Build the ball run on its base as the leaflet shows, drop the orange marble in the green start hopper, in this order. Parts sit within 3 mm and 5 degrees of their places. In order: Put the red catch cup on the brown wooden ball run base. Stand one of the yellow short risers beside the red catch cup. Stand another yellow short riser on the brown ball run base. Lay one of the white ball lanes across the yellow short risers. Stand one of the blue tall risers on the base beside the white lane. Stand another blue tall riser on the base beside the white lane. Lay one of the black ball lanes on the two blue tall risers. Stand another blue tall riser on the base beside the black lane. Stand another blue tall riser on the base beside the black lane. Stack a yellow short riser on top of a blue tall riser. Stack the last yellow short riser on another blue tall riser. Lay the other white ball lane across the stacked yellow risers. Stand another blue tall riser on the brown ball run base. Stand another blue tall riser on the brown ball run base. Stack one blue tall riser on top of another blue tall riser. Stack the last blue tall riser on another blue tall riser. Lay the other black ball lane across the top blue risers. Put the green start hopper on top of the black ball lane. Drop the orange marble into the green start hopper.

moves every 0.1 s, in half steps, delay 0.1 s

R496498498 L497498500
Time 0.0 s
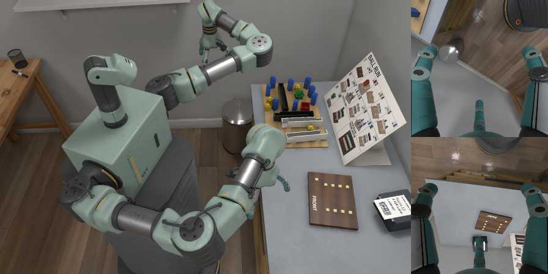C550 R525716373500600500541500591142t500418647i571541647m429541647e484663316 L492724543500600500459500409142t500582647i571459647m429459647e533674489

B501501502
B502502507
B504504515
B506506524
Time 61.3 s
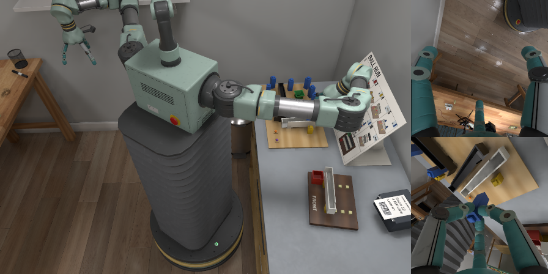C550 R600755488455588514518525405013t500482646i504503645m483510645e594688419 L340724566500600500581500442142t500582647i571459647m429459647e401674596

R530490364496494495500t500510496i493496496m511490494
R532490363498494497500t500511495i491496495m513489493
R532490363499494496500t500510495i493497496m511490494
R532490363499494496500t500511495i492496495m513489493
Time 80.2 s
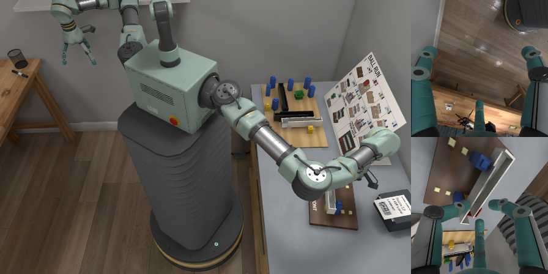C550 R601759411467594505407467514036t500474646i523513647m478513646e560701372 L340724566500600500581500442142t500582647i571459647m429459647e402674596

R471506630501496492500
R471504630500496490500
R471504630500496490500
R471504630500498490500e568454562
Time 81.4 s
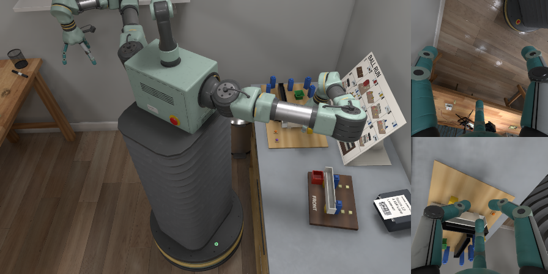C550 R587763480484599502402484508036t500474646i523513647m478513646e592684412 L340724566500600500581500442142t500582647i571459647m429459647e402674596

R472506632501496492500
R471506630501496492500
R471506630500498490500e505490650
R471506630500496490500
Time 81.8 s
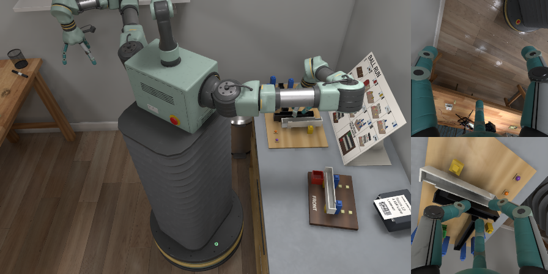C550 R583765504489599501401488506036t500474646i523513647m478513646e597682437 L340724566500600500581500442142t500582647i571459647m429459647e401674596

R473506629500496490500
R473506629500496490500
R473504626500496490500
R473504623500496490500
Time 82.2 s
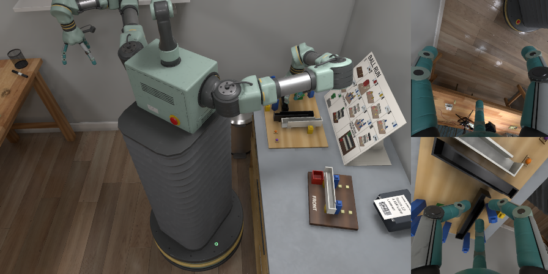C550 R578766530495600500400495504036t500474646i523513647m478513646e594681469 L340724566500600500581500442142t500582647i571459647m429459647e401674596

R476504606
R481502583501498494500
R489500550
R496498522
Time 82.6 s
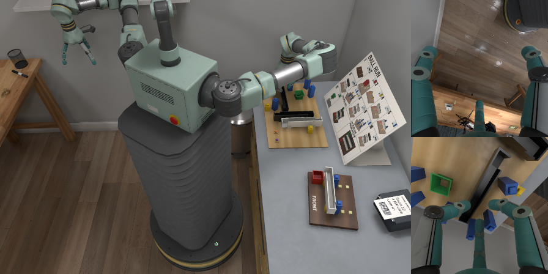C550 R574767547499600499400499502036t500474646i523513647m478513646e589682483 L340724567500600500581500442142t500582647i571459647m429459647e401674596

R499498506502500499500
R500498497
hold
hold
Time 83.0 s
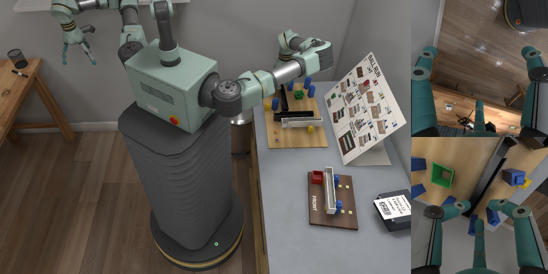C550 R573767550500600500400500502036t500474646i523513647m478513646e587683486 L340724566500600500581500442142t500582647i571459647m429459647e401674596

hold
hold
R502498496
hold
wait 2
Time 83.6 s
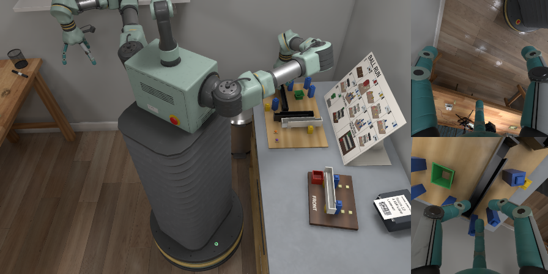C550 R574768550500600500400500502036t500474646i523513647m478513646e587683486 L340724566500600500581500442142t500582647i571459647m429459647e401674596

R500514497t500498500i502501499m498501500
R500530497t500491500i508505499m492504500
R500548497i507505500
R500552497
R500550497
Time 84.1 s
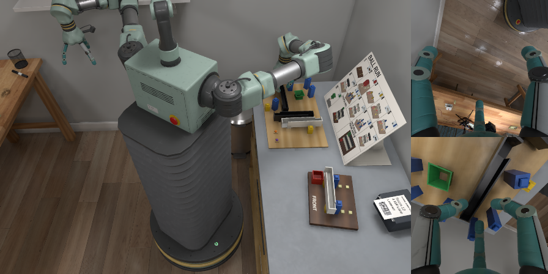C550 R574773550500600500400500502051t500466646i529517646m471516646e587687487 L340724566500600500581500442142t500582647i571459647m429459647e401674596

R500538497
R500522497i501500500
hold
hold
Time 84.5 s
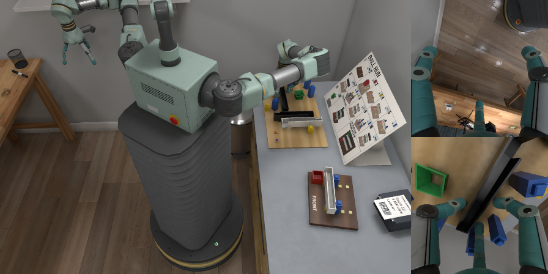C550 R574780550500600500400500502053t500465646i530518647m470517646e586691487 L340724566500600500581500441142t500582647i571459647m429459647e401674596

hold
Rt500509501i491495500m508495501
Rt500510500i492495500m507496501
Ri492495500m508496501
Ri493496500m508496500
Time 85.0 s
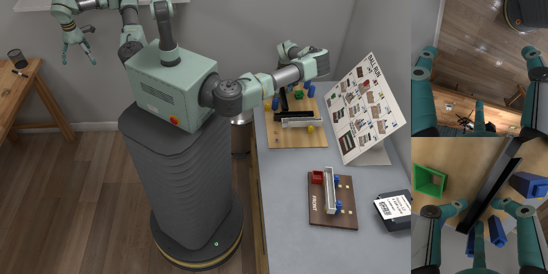C550 R574780550500600500400500502042t500472647i525514647m474515647e586691487 L340724566500600500581500442142t500582647i571459647m429459647e401674596

Rt500504500i493496500m510495499
Rt500505500i491495499m510493498
Rt500507499i490494498m511492496
Rt500509498i490492496m509491495
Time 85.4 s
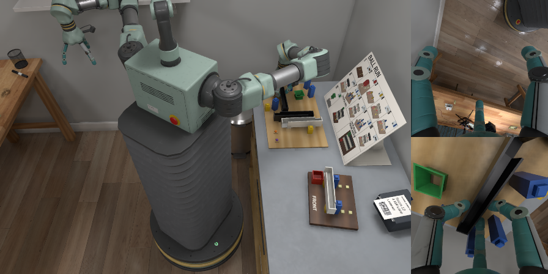C550 R574780550500600500400500502031t500473648i519512648m482512648e586691487 L340724566500600500581500442142t500582647i571459647m429459647e401674596

Rt500510496i492492495m506491495
Rt500512495i497493496m502492496
hold
hold
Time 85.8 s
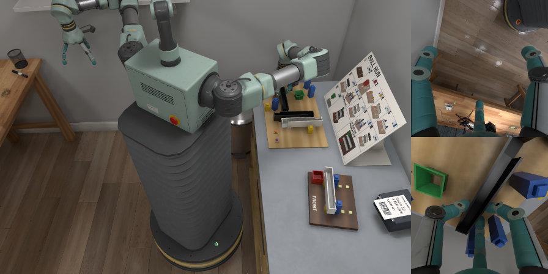C550 R574780550500600500400500502026t500473648i514510646m484510646e586691487 L340724566500600500581500442142t500582647i571459647m429459647e401674596

hold
R500474497
R499446496
R501410492
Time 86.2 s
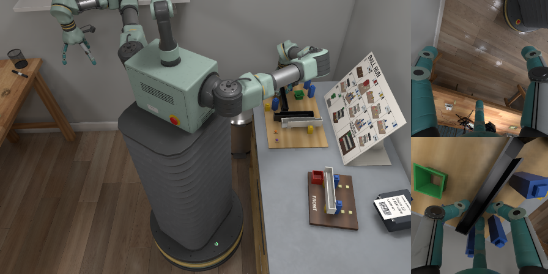C550 R574778550500600500400500502027t500473647i515510646m484510646e587689487 L340724566500600500581500442142t500582647i571459647m429459647e401674596

R503392480e510428476
R511404447500502500500e519434451
R520430411e530448419
R526462382499504498500e535468395
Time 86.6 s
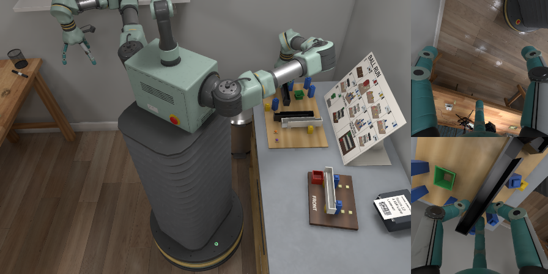C550 R574763547500600500400500502027t500473647i515510646m484510646e589679482 L340724566500600500581500442142t500582647i571459647m429459647e401674596

R527476371499504498500
R528484368499504498500
R527488367499504498500
R527488367499504498500
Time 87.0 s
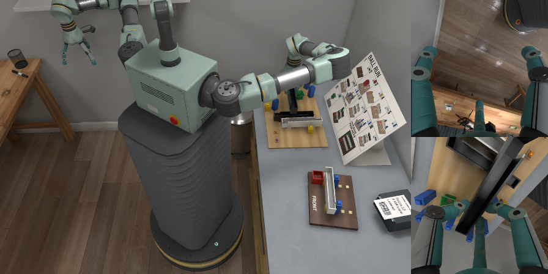C550 R579758526501600500400501504027t500473647i515510646m484510646e595675462 L340724566500600500581500442142t500582647i571459647m429459647e401674596

R527488367499504498500
R528488368499504498500
R528488368499504498500
R527488367499504498500
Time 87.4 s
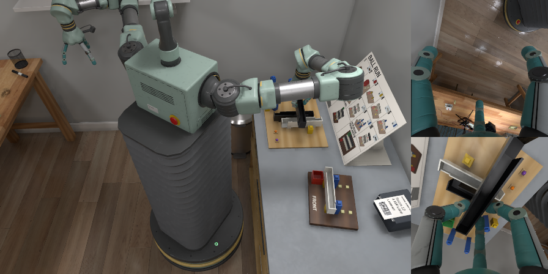C550 R584756504502600500400502507027t500473647i515510646m484510646e596675438 L340724566500600500581500442142t500582647i571459647m429459647e401674596

R527488367499504498500e469544359
R527488367499504498500e458554357
R528488368499504498500
R528488368499504498500
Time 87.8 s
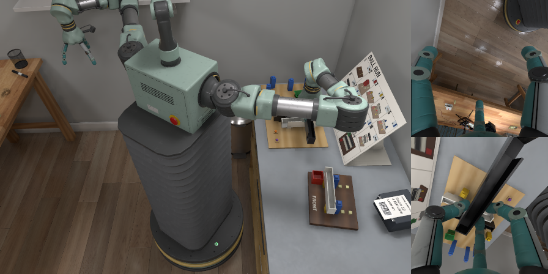C550 R589755480503600500400503509027t500473647i515510646m484510645e591682411 L340724566500600500581500442142t500582647i571459647m429459647e401674596

R526488370498504497500
R526488370
R526488370498504497500
R528488368499504498500e414550412
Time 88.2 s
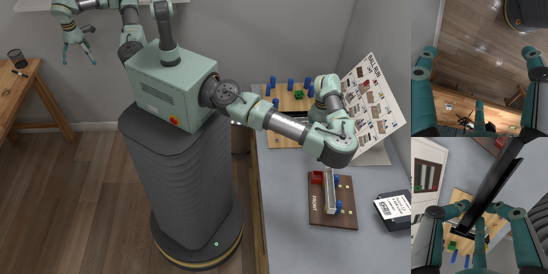C550 R594753455505600500401505512027t500473647i515510646m484510645e575694384 L340724566500600500581500442142t500582647i571459647m429459647e402674596

R528488368499504498500
R528488368499504498500
R528490368498504497500
R526496372498504497500
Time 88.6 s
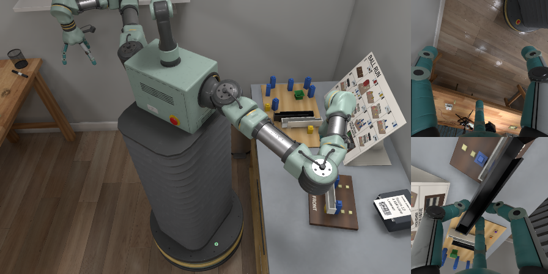C550 R599751435505600500401505514027t500473647i515510646m484510645e563700373 L340724566500600500581500442142t500582647i571459647m429459647e402674596

R524508384498504497500e436506460
R517526418
R509538454
R501532484
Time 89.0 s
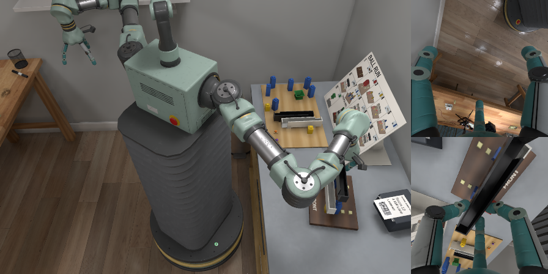C550 R603753415507600499402507516027t500473647i515510646m484510645e551701365 L340724566500600500581500442142t500582647i571459647m429459647e402674596

hold
hold
hold
R499498498
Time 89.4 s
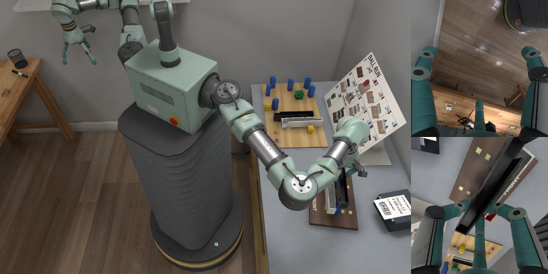C550 R604757413507600499402507516027t500473647i515510646m484510645e549702365 L340724566500600500581500441142t500582647i571459647m429459647e402674596

R499498498
R499500498
R497502500500500503500
R497506500
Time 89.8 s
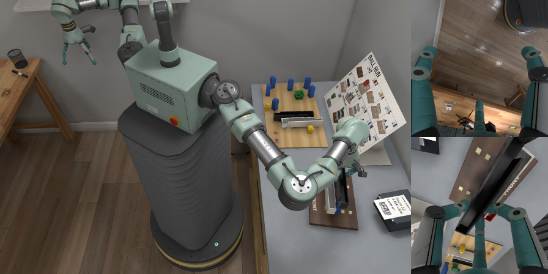C550 R603757413507600498402507516027t500473647i515510646m484510645e549702365 L340724566500600500581500442142t500582647i571459647m429459647e402674596

R497508500499500506500
R499510498
R500508500501500504500
R500508500
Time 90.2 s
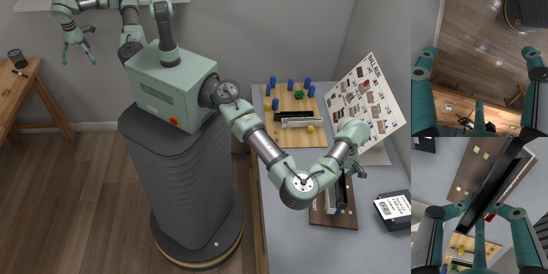C550 R603759413504600498401504516027t500473647i515510646m484510645e550702365 L340724566500600500581500442142t500582647i571459647m429459647e402674596

R500506500
R499506498500500497500
R494508499500500493500
R493508498
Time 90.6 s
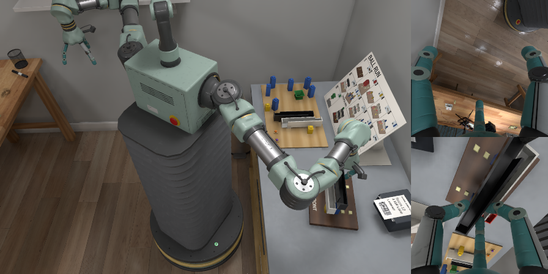C550 R603761413504600499401504516027t500473647i515510646m484510645e551702366 L340724566500600500581500442142t500582647i571459647m429459647e402674596

R494506499500500493500
R496502498
R497500500
hold
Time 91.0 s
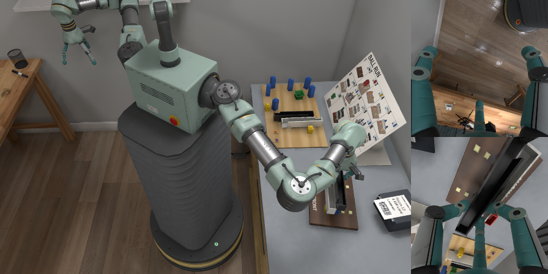C550 R603762413507600498402508516026t500473647i515510646m484510645e549704365 L340724566500600500581500442142t500582647i571459647m429459647e402674596

hold
Rt500501500i502500501m499500501
R499498498t500500501i499500500m500500501
Rt500499500i501501500m499501500
R499498498t500498499i502501499m497501499
Rt500497499i504501500m496501500
Rt500493499i511505500m490504500
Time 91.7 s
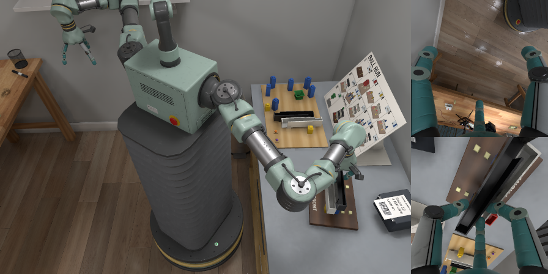C550 R603762413508600498402508516031t500471648i516512645m483512645e548704365 L340724566500600500581500442142t500582647i571459647m429459647e402674596

Rt500492499i513506501m489506501
Rt500496500i511505501m490505501
hold
R497498500t500501500
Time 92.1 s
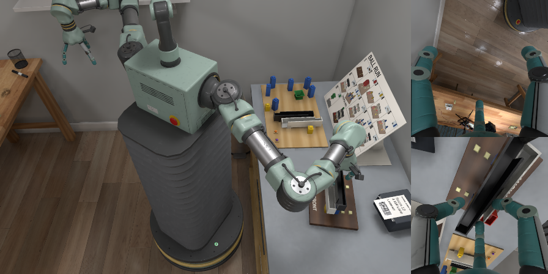C550 R603762413507600498402508516052t500464647i528517646m472517646e548704365 L340724566500600500581500441142t500582647i571459647m429459647e402674596

hold
Ri501500500
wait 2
R497470500e504494502
R496446505498500501500e512480503
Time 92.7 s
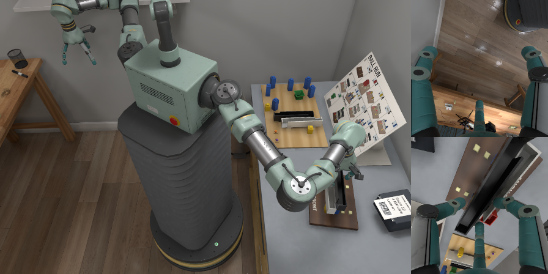C550 R603762413507600498402508516054t500465647i530518647m470517647e548704365 L340724566500600500581500442142t500582647i571459647m429459647e402674596

R489432535496494505500e535470514
R479442573494486509500e564464533
R471466606492480513500e588466552
R463490623490478517500e602474572
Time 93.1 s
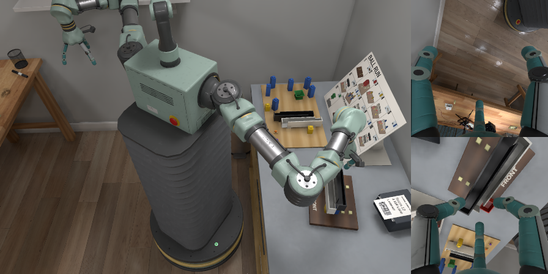C550 R600751423504600496401504510054t500465647i530518647m470517647e557698369 L340724566500600500581500442142t500582647i571459647m429459647e402674596

R461508630490476520500
R461510633491476519500
R461512633494476519500
R459512634494476519500
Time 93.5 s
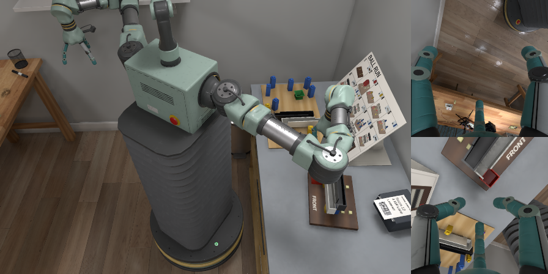C550 R594753444495599490400494497054t500465647i530518647m470517647e572694381 L340724566500600500581500441142t500582647i571459647m429459647e402674596

R461512633495476521500
R461514633495476521500
R461514633495476521500
R460514635497476520500
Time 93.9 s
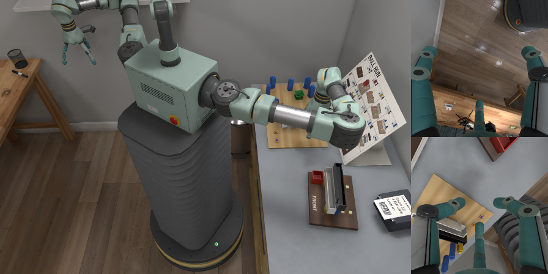C550 R587755467484597484403482483054t500465647i530518647m470517647e588686404 L340724566500600500581500442142t500582647i571459647m429459647e402674596

R460512635498476521500
R460514635499476523500
R461514633499478523500e515500657
R461514633499478523500
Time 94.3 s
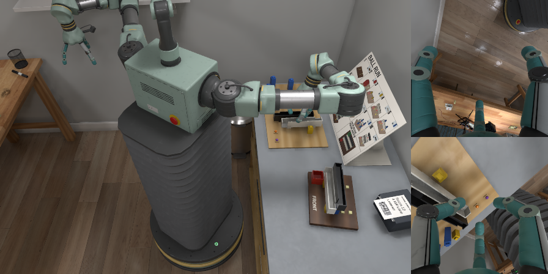C550 R580758491475594479410469469054t500465647i530518647m470517647e597683432 L340724566500600500581500442142t500582647i571459647m429459647e401674596

R461512633501478522500
R461512633501478522500
R461514630501478522500
R463514623501480522500
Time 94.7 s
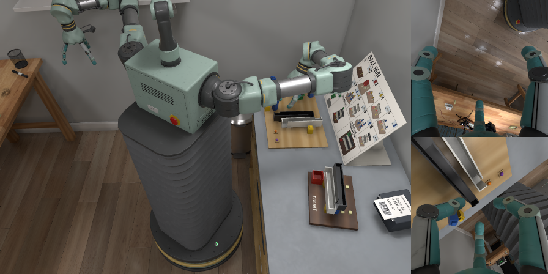C550 R573761515465590474420457458054t500465647i530518647m470517647e596685460 L340724566500600500581500442142t500582647i571459647m429459647e401674596

R469510604501482519500
R476506579503488515500
R486502545503492508500
hold
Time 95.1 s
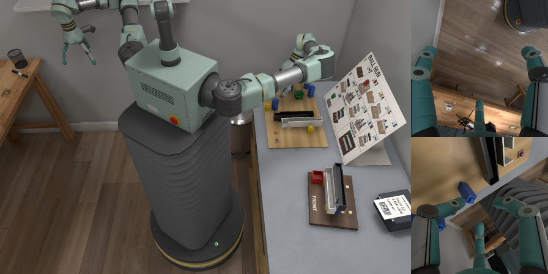C550 R567763533458586470430449451054t500465647i530518647m470517647e589689482 L340724567500600500581500442142t500582647i571459647m429459647e401674596

R500498500
hold
hold
hold
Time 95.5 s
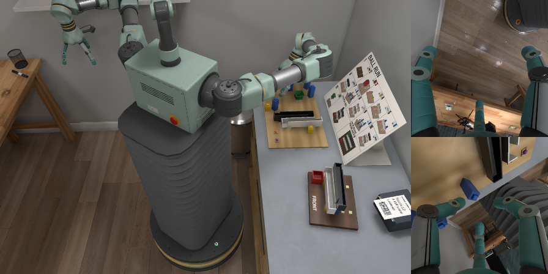C550 R567763534458586470431449450054t500465647i530518647m470517647e588689484 L340724566500600500581500442142t500582647i571459647m429459647e401674596

hold
R500498497
R502498496
hold
hold
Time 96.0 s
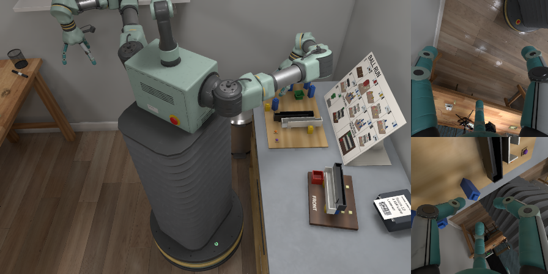C550 R567763534458586470431449450054t500465647i530518647m470517647e588689484 L340724566500600500581500442142t500582647i571459647m429459647e401674596

hold
R499516496t500505500i496498500m504498500
R500534493i496497500m504497500
R500554493t500505500i496497500m505497500
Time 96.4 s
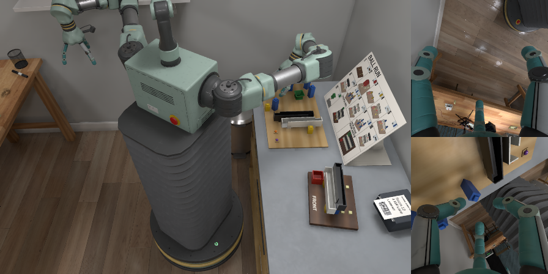C550 R567764534458586470431449450050t500467647i529517647m472517647e588690484 L340724566500600500581500442142t500582647i571459647m429459647e401674596

R498560494t500505500i496497500m505497500
R499554496500500500500t500505500i496498500
R499542496t500506498i492496497m507496497
R500524497t500502500i498499500m501499500
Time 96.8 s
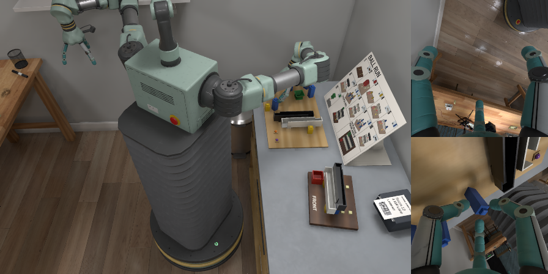C550 R567774533458586470431448450038t500473647i524514647m477513647e587696486 L340724566500600500581500442142t500582647i571459647m429459647e401674596

hold
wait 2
R499498496
Rt500504500i497498500m504498500
Rt500505500i496498500
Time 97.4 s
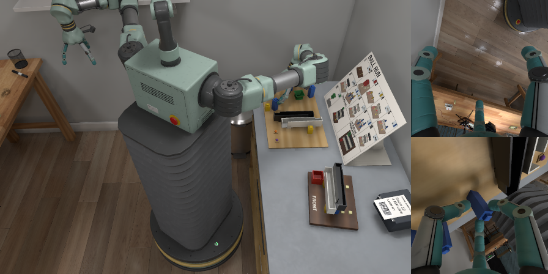C550 R567777533458586470431449450035t500474647i522513647m478513647e587698486 L340724566500600500581500442142t500582647i571459647m429459647e401674596

Rt500505500i496498500m505498500
Rt500505500i496498500m505497500
Rt500505500i496497500m505497500
Rt500505500i498499500m501500500
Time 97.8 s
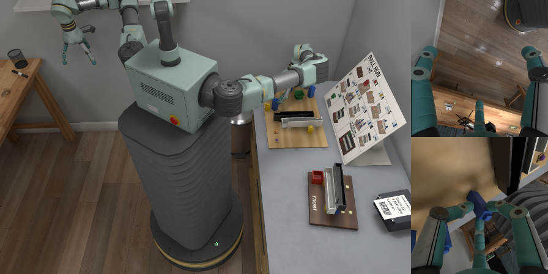C550 R567777533458586470431448450024t500482647i518510647m483510647e587698486 L340724566500600500581500442142t500582647i571459647m429459647e401674596

Rt500505500i500500499
Rt500505500i500501499
Rt500505500
Rt500505500
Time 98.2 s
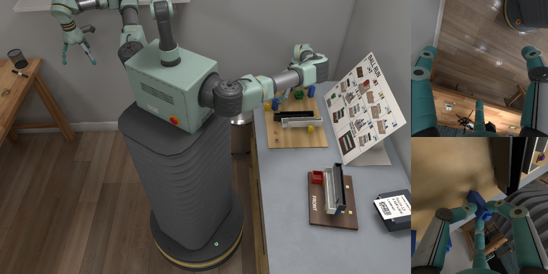C550 R567777533458586470431449450021t500487647i519511647m482510647e587698486 L340724566500600500581500442142t500582647i571459647m429459647e401674596

Rt500505500
Rt500505500
Rt500501499i499499500m502498499
Rt500505497i492495497m509494496
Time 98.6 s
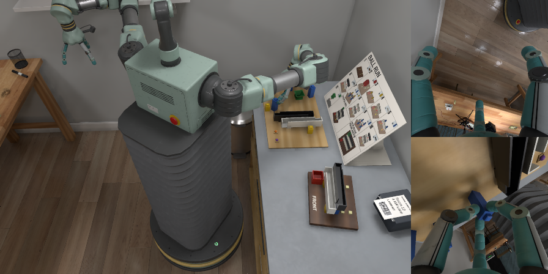C550 R567777533458586470431449450018t500492647i519511647m482511647e587698486 L340724566500600500581500441142t500582647i571459647m429459647e401674596

Rt500509494i486492493m515491492
Rt500511493i483491491m517491490
hold
Rm516493492
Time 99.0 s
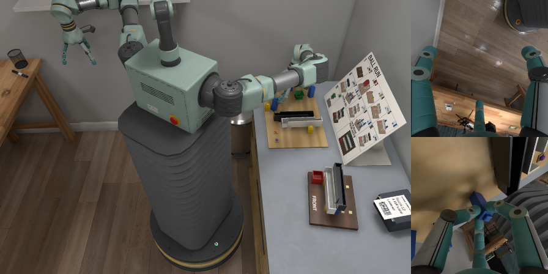C550 R567777533458586470431449450013t500494645i517509646m485508646e587698486 L340724566500600500581500442142t500582647i571459647m429459647e401674596

Rt500509495
hold
hold
R503474498
R508448494
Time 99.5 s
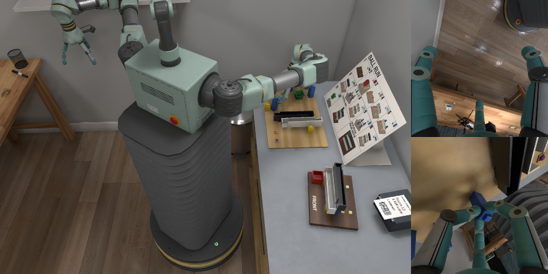C550 R567777533458586470431449450013t500494645i517509646m485508646e587698486 L340724566500600500581500442142t500582647i571459647m429459647e401674596

R517416483500502500500
R528404464500506497500
R541416433500512497500i483493492m517494492
R551442403501518494500
